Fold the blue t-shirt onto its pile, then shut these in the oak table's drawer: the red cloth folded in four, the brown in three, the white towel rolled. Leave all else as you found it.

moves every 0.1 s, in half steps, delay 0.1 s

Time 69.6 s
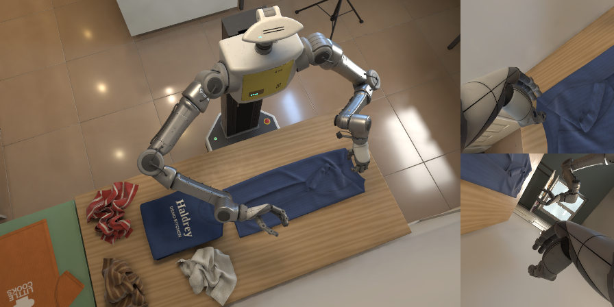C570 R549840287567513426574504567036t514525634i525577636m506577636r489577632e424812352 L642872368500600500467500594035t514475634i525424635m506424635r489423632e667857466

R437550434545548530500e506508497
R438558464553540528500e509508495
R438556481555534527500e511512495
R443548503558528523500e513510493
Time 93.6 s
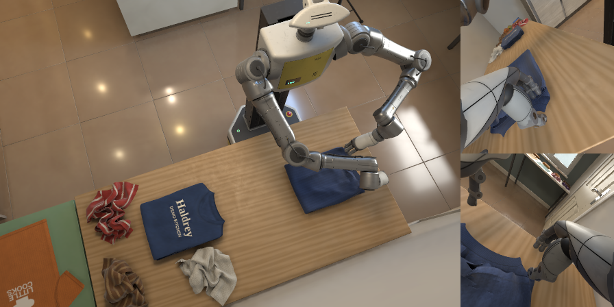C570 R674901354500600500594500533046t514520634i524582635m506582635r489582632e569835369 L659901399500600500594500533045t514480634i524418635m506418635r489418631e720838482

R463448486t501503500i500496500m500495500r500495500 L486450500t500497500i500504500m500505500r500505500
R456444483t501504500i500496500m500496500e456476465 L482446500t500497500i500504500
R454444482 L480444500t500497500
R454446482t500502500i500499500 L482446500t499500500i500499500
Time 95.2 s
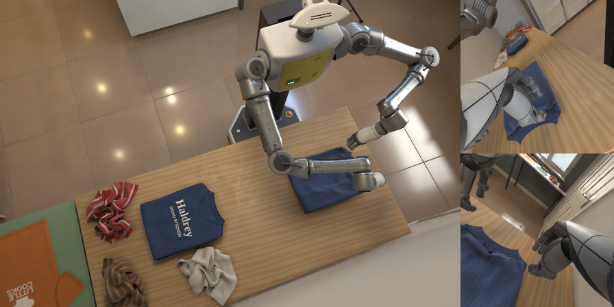C570 R660882348500600500594500533032t515527634i524575636m506575635r489575631e552828357 L654882398500600500594500533032t515473634i525425636m506425635r489425631e723830479

B499499503
B497495509
B495491517
B493486526
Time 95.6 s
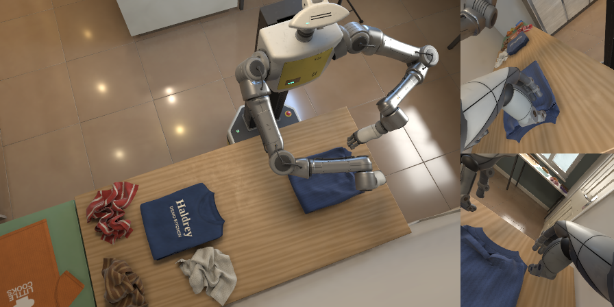C570 R662882350500600500594500535032t515527634i524575636m506575635r489575631e553828357 L654882400500600500594500535032t515473634i525425636m506425635r489425631e722830481

B491481534
B488477542
R496498502 B486473550
B485469557
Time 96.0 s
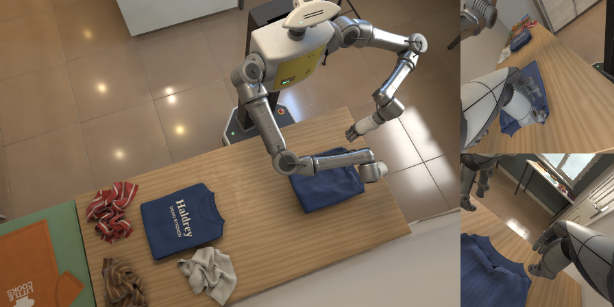C570 R666882362500600500589500545032t515527634i524575636m506575635r489575631e557828357 L653882411500600500589500545032t515473634i525425636m506425635r489425631e713830497

B483465563
B482462568
B481460572
B480458576
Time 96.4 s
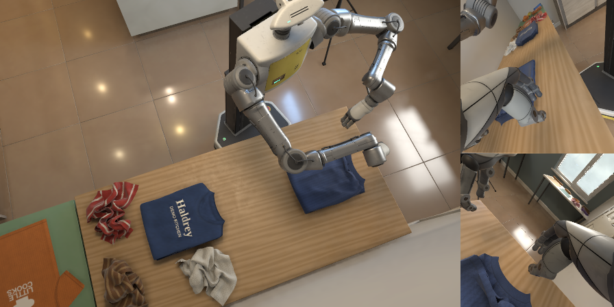C570 R670882384500600500579500562032t515527634i524575636m506575635r489575631e564828358 L648882430500600500579500562032t515474634i525425636m506425635r489425631e691830525

B480457579
B480456580
B479455581
B479455581
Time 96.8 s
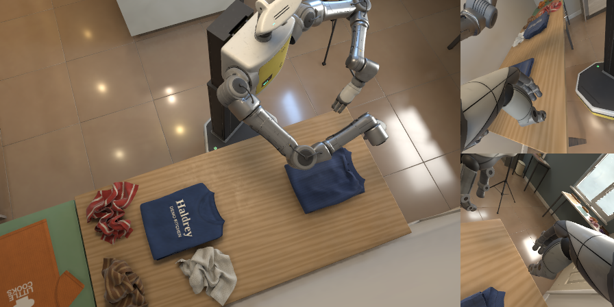C570 R670882413499600500561500579032t515527634i524575636m506575635r489575631e573828361 L637882452500600500561500579032t515474634i525425636m506425635r489425631e656830554

B480456579
B480457577
B481459574
B482462570
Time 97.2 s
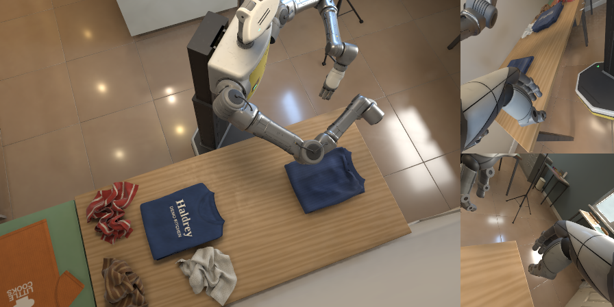C570 R663882439500600500541500591032t515527634i524575636m506575635r489575631e581828366 L621882469500600500541500591032t515474634i525425636m506425635r489425631e615830573

B483465565
B484468559
B486471552
B488475545
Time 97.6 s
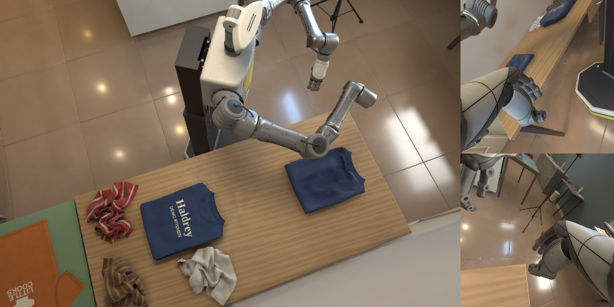C570 R652882459500600500522500597032t515527634i524575636m506575635r489575631e587828372 L606882481500600500522500597032t515474634i525425636m506425635r489425631e578830582

B489479538
B491484530
B494489522
B497493512
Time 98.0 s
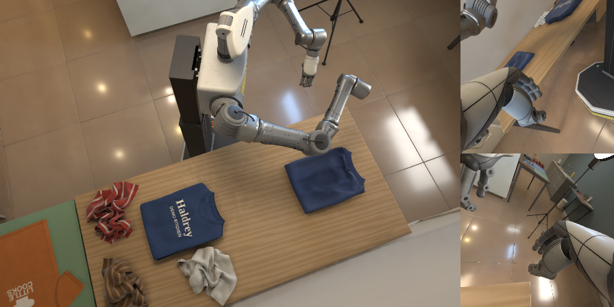C570 R645882469500600500512500599032t515527634i524575636m506575635r489575631e589828376 L596882485500600500512500599032t515474634i525425636m506425635r489425631e556830583

hold
hold
hold
hold
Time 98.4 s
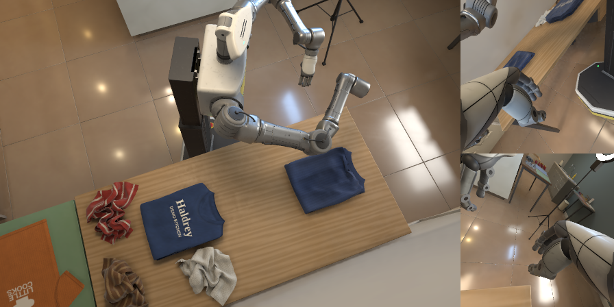C570 R644882470500600500510500599032t515527634i524575636m506575635r489575631e590828377 L596882486500600500510500599032t515474634i525425636m506425635r489425631e552830583

hold
hold
hold
R508496453500508500500 L518496464500484500500t500501500i500499500m500499500r500499500
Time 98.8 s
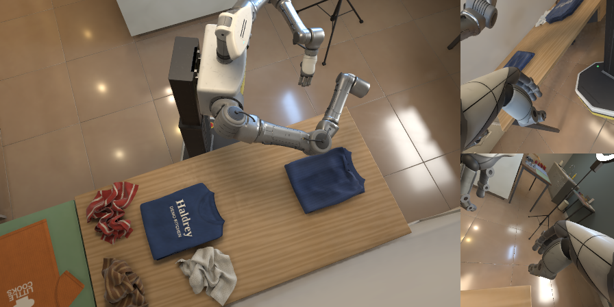C570 R644882470500600500510500599032t515527634i524575636m506575635r489575631e590828376 L595882486500600500510500599032t515474634i525425636m506425635r489425631e552830583

R517494409500514500500t499496500i500504500m500503500r500504500 L536496432500468500500t499504500i500496500m500496500r500496500
R519494389502518500500t499494500i500506500m500506500r500506500 L544494417500462500500t499505500i500494500m500494500r500494500
R519496389500518500500 L544494417500462498500
R519494393500518500500 L544494419500462498500
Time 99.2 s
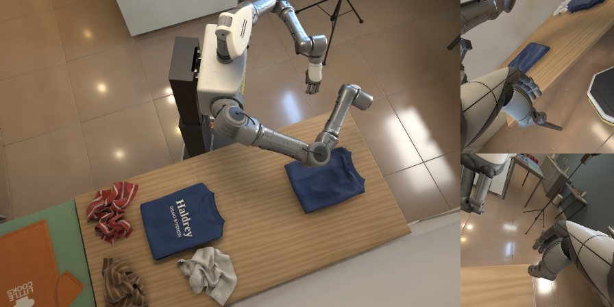C570 R648881451500600500521500598040t514523634i524579636m506579636r489580632e587829363 L604881472499600500488500599040t514477634i525421636m506421635r489420631e559838575

R518494395500516500500 L544494421500462498500
R518494395500516500500e479490437 L544494421500460498500t500501500
R519494393500518500500e481486441 L544494419500460498500
R519496393500518500500 L544492419500462496500
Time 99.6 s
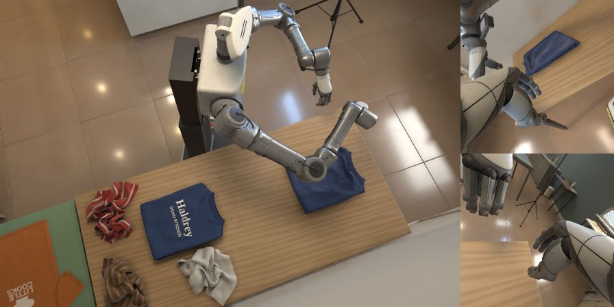C570 R653880429500600500534499594043t514521634i524581636m506581636r489581632e582828347 L614880455499600500459499591043t514479634i525419636m506419635r489419631e568849558

R519496393500518500500 L542494418500462496500
R521494394498518500500 L544494421500462498500
R518496395498516502500 L541496422500462498500
R509502406500516500500 L535502428500462498500
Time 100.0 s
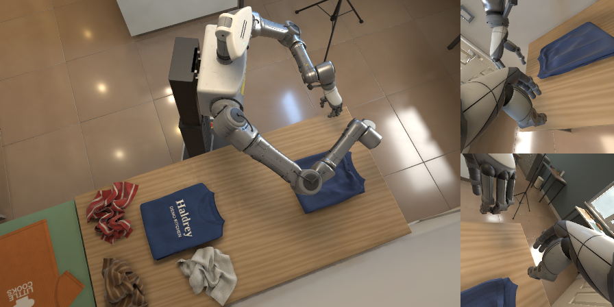C570 R658879405500600500546500589043t514521634i524581636m506581636r489581632e575826335 L624879438499600500435499576044t514479634i525419636m506419635r489419631e576857537

R500508415500516500500 L528508435500464496500
R496512419500516500500 L525512439500466496500
R495512421498518500500 L525512439500466498500
R495514421498518500500 L525514441500466498500
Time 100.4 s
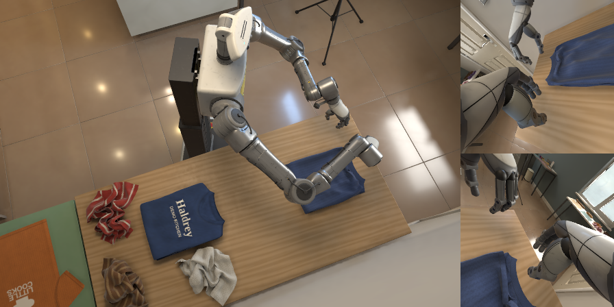C570 R658882385500600501557499582043t514521634i524581636m506581636r489581632e568826325 L631882423499600500417499556044t514479634i525419636m506419635r489419631e580861517

R495514421500516500500e475498473 L525514441500466496500
R495514421500516500500e477494475 L523514440498466496500e515484425
R495512421498516500500 L523514440498464498500e519476428
R497512421498516500500 L527512443500464498500e510480417
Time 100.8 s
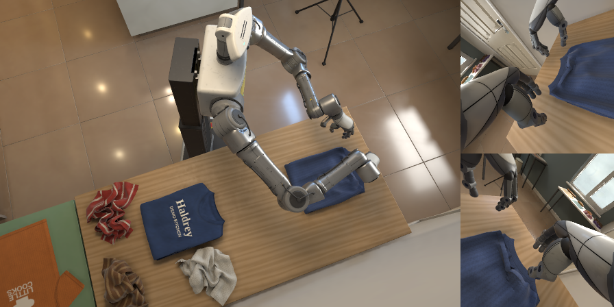C570 R658885367500600500567500574043t514521634i524581636m506581636r489581632e561826318 L637885409499600500406499533044t514479634i525419636m506419635r489419631e581860500

R497512421500516500500 L525512441500466498500e501482409
R495512421500518500500 L525512441500466498500e497478407
R495512427500516500500 L523512446500468498500e502468418
R497506455498510500500 L512506467500480498500e504472450
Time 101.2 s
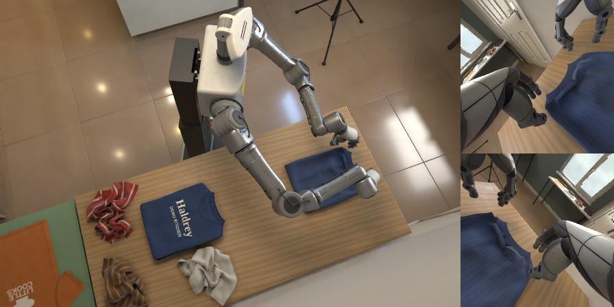C570 R658889349500600501576500565043t514521634i524581636m506581636r489581632e556825313 L643889396499600500400499507044t514479634i525419636m506419635r489419631e582856481

R497500490
hold
L499498506498500498500
hold
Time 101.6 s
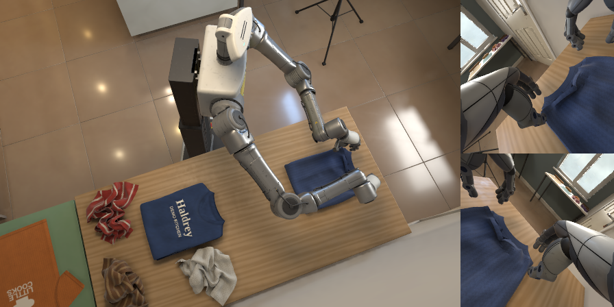C570 R658889346500600500578500563043t514521634i524581636m506581636r489581632e554825312 L644889394499600500400499501044t514479634i525419636m506419635r489419631e583853475

hold
hold
R500498504
R499496508
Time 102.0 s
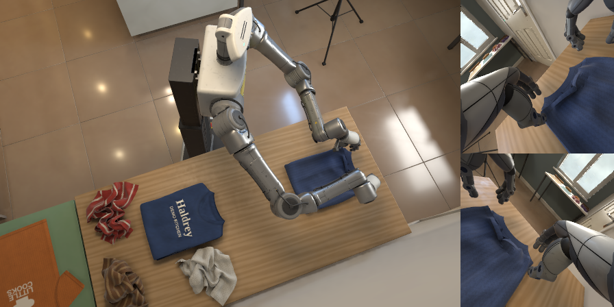C570 R658889345500600500578500563043t514521634i524581636m506581636r489581632e554825312 L644889393500600500400500502044t514479634i525419636m506419635r489419631e583853475

R499496508
hold
hold
R505520509498500502500 L506520503500500504500
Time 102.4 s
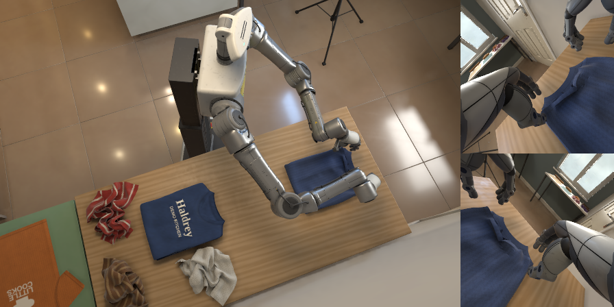C570 R658889346500600500578500563043t514521634i524581636m506581636r489581632e554825312 L644889393500600500400500501044t514479634i525419636m506419635r489419631e583853475

R514540514495500505500 L515542506499500508500e507490495
R518548516493500507500 L519550506499500510500e514482498
R516546518493500507500 L519544506499500508500e509484493
R509534513 L509532505500500504500
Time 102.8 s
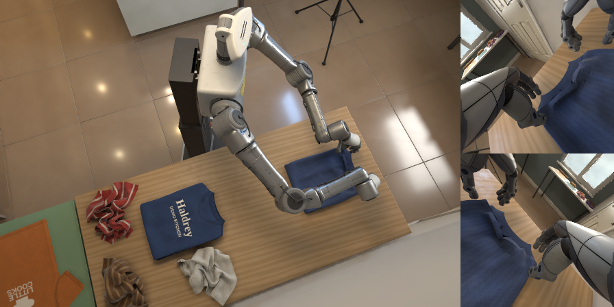C570 R661898349495600497578506563043t514521634i524581636m506581636r489581632e559828317 L647899394494600500400494501044t514479634i525419636m506419635r489419631e584851475

R500520504 L500520504
R494516499 L496516503
R496516502 L498516502
R500516504 L498516502e501496494
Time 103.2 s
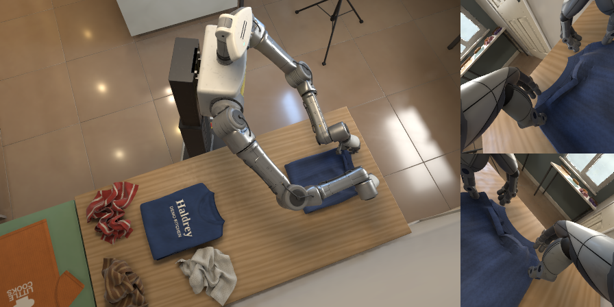C570 R662904349494600496578507563043t514521634i524581636m506581636r489581632e562831321 L648904394493600500400493502044t514479634i525419636m506419635r489419631e583851474

R500516504 L498516502e504494497
R498516502 L500516502e506492497
R498514502 L498516504e504494497
R498514502 L498514504e501496494
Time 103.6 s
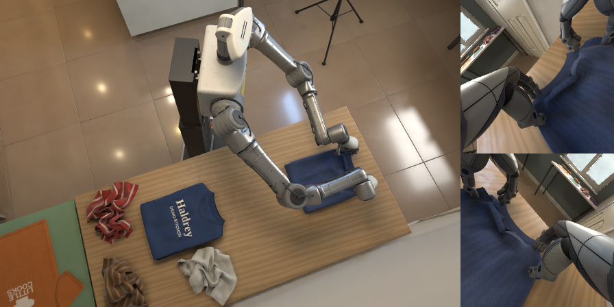C570 R662908349495600496578507563043t514521634i524581636m506581636r489581632e562834323 L648909394493600500400493501044t514479634i525419636m506419635r489419631e584851474

R498514502 L498514502
R498510502 L498510502
Lt500499500
hold
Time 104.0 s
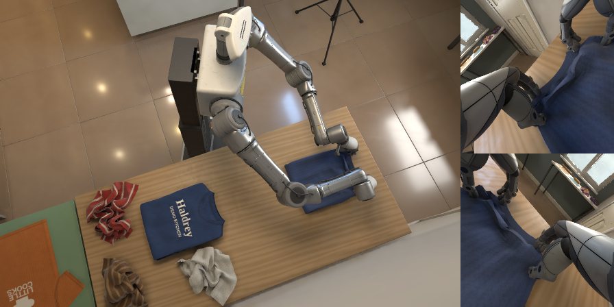C570 R662910349495600495578507563044t514521634i524580636m506581636r489581632e563834324 L648910394493600500400493502044t514480634i525419635m506419635r489419631e584851474

Ri501500500
hold
R496504502
Ri500501500
Rt500502500i500498500m500498500r500498500 Lt500498500i500502500m500501500r500502500
R496504500t501505500i500495500m500495500r500495500 L496508502t501495500i500505500m500504500r500505500
R494504497m500495500r500495500 L494508503r500505500
R492504497502500498500t501505500i500495500m500495500r500495500 L492508503i500505500m500504500r500505500
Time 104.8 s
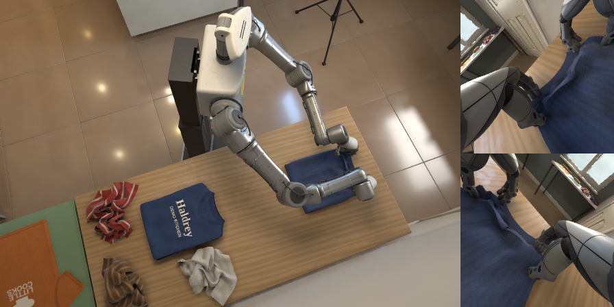C570 R662910349495600495578507563041t514521634i525579635m506579636r489579632e563834324 L648910394493600500400493502043t514480634i525421635m506420635r489421631e584851474

R492504497t501505500i500495500m500495500r500495500 L492508501500500498500t501495500i500505500m500504500r500505500
R492506499i500495500m500495500r500495500 L492508501i500505500m500504500r500505500
R492506499t501504500i500495500m500495500r500495500 L492508503t501496500i500505500m500504500r500505500
Rt501504500i500494500m500495500r500495500 L492508503t501496500i500505500m500504500r500505500
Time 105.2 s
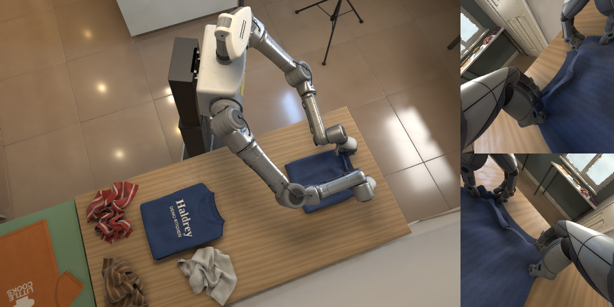C570 R661910348495600496578506563030t514526634i525572636m506573636r489573632e562835323 L647910394494600500400494502033t514475634i525427635m506426635r489427631e584851474

R494506499502500498500t501504500i500494500m500495500r500495500 L492508501500500498500i500505500m500504500r500505500
R492506499t501504500i500494500m500494500r500494500 L492508501t500497500i500506500m500505500r500505500
R492506499t501504500i500494500m500494500r500494500 L492508501t500497500i500506499m500505500r500505500
R492506499502500498500t501504501i500494500m500494500r500494500 L492508501498500498500t500497501i500506500m500505500r500506500
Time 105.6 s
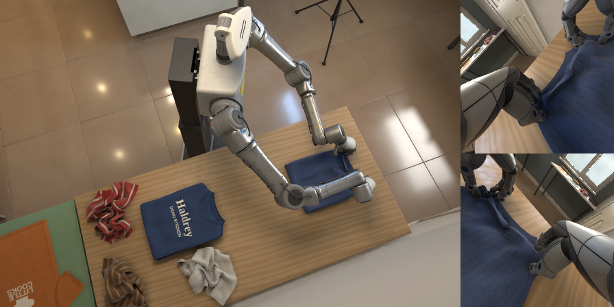C570 R660910348496600496578505563019t515530634i525565636m506565636r489565632e560835322 L646910394494600500400494502023t515471634i525433636m506431635r489434632e583852475

R492506499t501504500i500494499m500494499r500494500 L492508503t500497501i500506500m500505500r500506500
R492506499t501505500i500493499m500494499r500494500 L492510503500498498500t501497501i500505500m500505500r500506500
R492508499t501506500i500494500m500494500r500494500 L492510501t501495500i500507499m500506499r500506500
R492508499502500498500i499495500m500495500r500494499 L490510501500500498500t501495500i500507499m500506499r500506499
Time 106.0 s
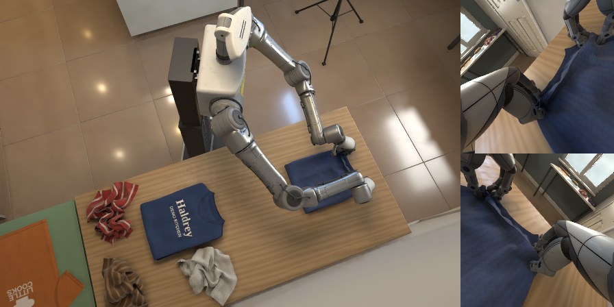C570 R659910347497600497578505563008t516534634i526558635m506559635r489559632e559835321 L645909394495600500400495501014t516468634i525438636m506436636r489441632e583853475

R492508499t501506500i499494499m500494500r500493499 Lt501494500m500506500r500506499
R492508499t500503500m500496499 L494512503500500498500t501494500i499506500m500505500r500505499
Rt501511497i499493498m500496498 Lt500499500i499507499m500506500r500504500
Rt502519494i497489496m500493496 Li499503499m500507499
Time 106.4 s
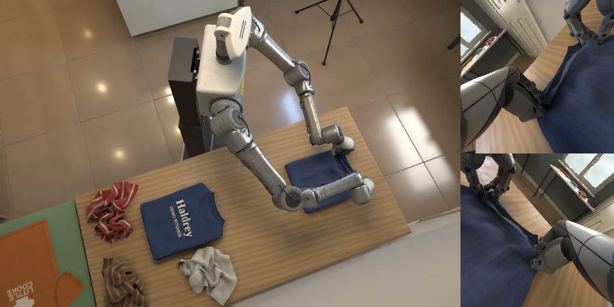C570 R659910347498600497577503563003t516536635i525555636m506556637r489553632e558835320 L644909394496600500400496502008t516465635i526442637m507440637r489447631e583853476

Rt503525491i496486494m500492495 Lm500508499
Rt503524491 L496512502t501495499i499504499m500503498
Rt503524491m499492496 Lt502486497i499507498m499505497
Rt503524491 Lt503478494i498512496m499507496
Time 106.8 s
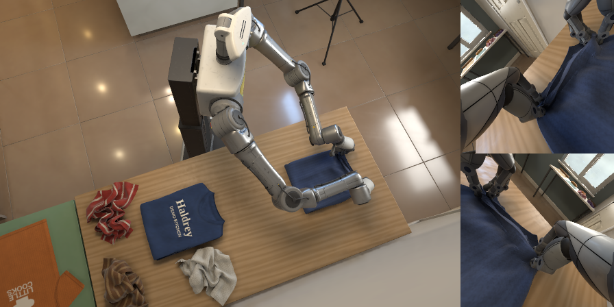C570 R659910347498600497578503563000t516538634i524554636m507555636r489552632e558835320 L644909394496600500400496502006t516467635i525445636m507443637r489448632e583853476

Rt503523491 Lt503474491i497515494m499509495
Rt503523491 Lt503474491
Rt502523491 Lt503475491
R494500501502500498500t502523491 L494502503500500496500t503475491
R494488499503500494500t502523491 L492492503501500494500t503475491i494512495
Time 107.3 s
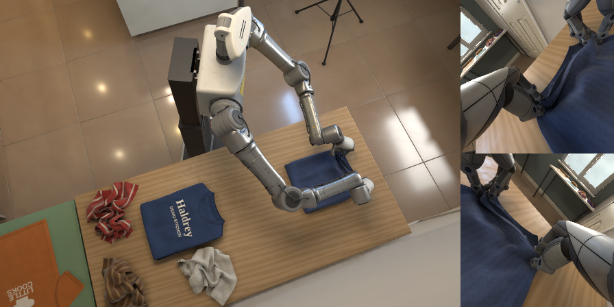C570 R659910347498600497577503563000t517538634i524554636m507556636r489552632e558835320 L644909394496600500400496502003t516464635i528447635m506442637r489447632e583853476

R494480499505500495500t502523492 L490484501501500492500t503475491
R492474499505500493500t502523492 L490478501501500492500t503475491
R492472501503500492500t502523492 L490474501501500492500t503475491
R492472499503500492500t502523492 L492472501501500492500t503475491
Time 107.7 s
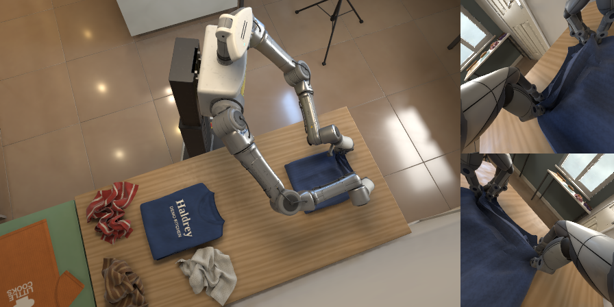C570 R658906346502600500577498563000t517539634i524554636m507556636r489552632e555834316 L643906394501600501400501502003t516464635i528448635m506442636r489447632e583854477

R492470499505500491500t502523491m499491496 L492472501503500490500t503475491
R492470501505500489500t502523491i497485494 L492470499503500488500t503475491
R490468499505500489500t502523491 L490470499506500487500t503475491e507490495
R490468501506500487500t502523491 L490470499506500487500t503475492e509488495
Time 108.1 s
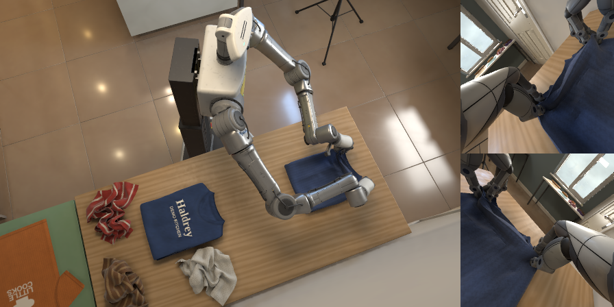C570 R657900346509600503577491563000t517539635i525555636m507556637r489551631e550833312 L642900394509600503400509502003t516464635i528447635m506442636r489448632e583854478

R488468499504500486500t503524491m499490495 L490468501503500488500t503475492
R490470501503500488500t503524491 L490470501503500488500t503475492i494512495
R494480501503500492500t503524491 L494482501503500492500t503475491m500510496
Rt503524491 Lt503475491
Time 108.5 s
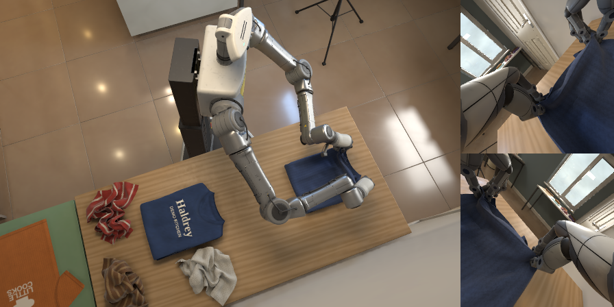C570 R656894345519598506576482563000t517539635i527553635m507556637r489551631e544832308 L640894393518598506402518502002t516463635i527447635m506442636r489448632e584852478

Rt503524491 L500498502t503475491i496514494
Rt503524491e508494503 Lt503475491m499510495
Rt503524491 Lt503475491
Rt503524491 Lt503475491
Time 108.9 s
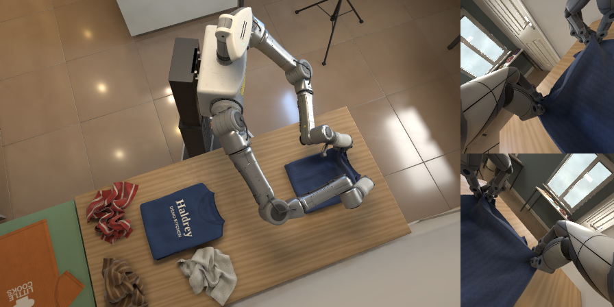C570 R656893345520598507576480562000t517539635i527553635m507556637r489551631e543832307 L640893393519598507402519502002t516463635i526446636m507443637r489448632e584852478

Rt503524491 Lt503475491
Rt503524491 L498498502t503475491
Rt503524491 Lt503475491
Rt503524491 Lt503475491
Rt503524491 Lt503475491
Rt503524491 Lt503475491
Rt503524491 Lt503475491
Rt503524491 Lt503475491
Rt503524491 Lt503475491
Rt503524491 Lt503475491
Rt503524491 Lt503475491
Rt503524491 Lt503475491
Rt503524491 Lt503475491
Rt503524491 Lt503475491
Rt503524491 Lt503475491
Rt503524491 Lt503475491
Rt503524491 Lt503475491
Rt503524491 Lt503475491
Rt503524491 Lt503475491
Rt503524491 Lt503475491
Rt503524491 Lt503475491
Rt503524491 Lt503475491
Rt503524491 Lt503475491
Rt503524491 Lt503475491
Rt503524491 Lt503475491
Rt503524491 Lt503475491
Rt503524491 Lt503475491
Rt503524491 Lt503475491
Rt503524491 Lt503475491
Rt503524491 Lt503475491
Rt503524491 Lt503475491
Rt503524491 Lt503475491
Rt503524491 Lt503475491
Rt503524491 Lt503475491
Rt503524491 Lt503475491
Rt503524491 Lt503475491
Rt503524491 Lt503475491
Rt503524491 Lt503475491
Rt503524491 Lt503475491
Rt503524491 Lt503475491
Rt503524491 Lt503475491
Rt503524491 Lt503475491
Rt503524491 Lt503475491
Rt503524491 Lt503475491
Rt503524491 Lt503475491
Rt503524491 Lt503475491
Rt503524491 Lt503475491
Rt503524491 Lt503475491
Rt503524491 Lt503475491
Rt503524491 Lt503475491
Rt503524491 Lt503475491
Rt503524491 Lt503475491
Rt503524491 Lt503475491
Rt503524491 Lt503475491
Rt503524491 Lt503475491
Rt503524491 Lt503475491
Rt503524491 Lt503475491
Rt503524491 Lt503475491
Rt503524491 Lt503475491
Rt503524491 Lt503475491
Rt503524491 Lt503475491
Rt503524491 Lt503475491
Rt503524491 Lt503475491
Rt503524491 Lt503475491
Rt503524491 Lt503475491
Rt503524491 Lt503475491
Rt503524491 Lt503475491
Rt503524491 Lt503475491
Rt503524491 Lt503475491
Rt503524491 Lt503475491
Rt503524491 Lt503475491
Rt503524491 Lt503475491
Rt503524491 Lt503475491
Rt503524491 Lt503475491
Rt503524491 Lt503475491
Rt503524491 Lt503475491
Rt503524491 Lt503475491
Rt503524491 Lt503475491
Rt503524491 Lt503475491
Rt503524491 Lt503475491
Rt503524491 Lt503475491
Rt503524491 Lt503475491
Rt503524491 Lt503475491
Rt503524491 Lt503475491
Rt503524491 Lt503475491
Rt503524491 Lt503475491
Rt503524491 Lt503475491
R494482501503500494500t503524491 L494482501503500494500t503475491
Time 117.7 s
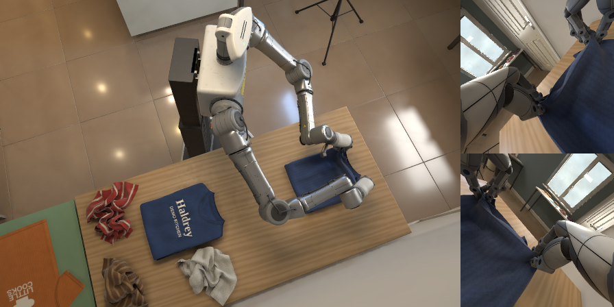C570 R656893345520598507576480562000t517539635i527553635m507556637r489551631e543831307 L640893393519598507402519502002t516463635i526446636m506443637r489448632e584852478

R490462501503500488500t503524491 L488462499504500486500t503475491
R486450498506500485500t503524491 L482450496506500483500t503475491
R486450498506500483500t503524491 L482450498506500483500t503475491
R488450499506500481500t503524491 L484452498506500483500t503475491
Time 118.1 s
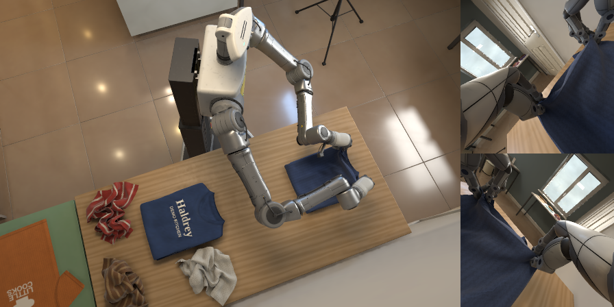C570 R654885345528595510573472562000t517539635i527553635m507556637r489551631e539830304 L638885392529595510404529503002t516463635i526446636m506442637r489448632e585851477

R488450501506500483500t503524491 L486452498506500483500t503475491e512480485
R488452501506500485500t503524491 L486454496506500485500t503475491
R484458498506502487500t503524491 L486456498506500487500t503475491
R480460498506502487500t503524491 L484458498506502487500t503475491
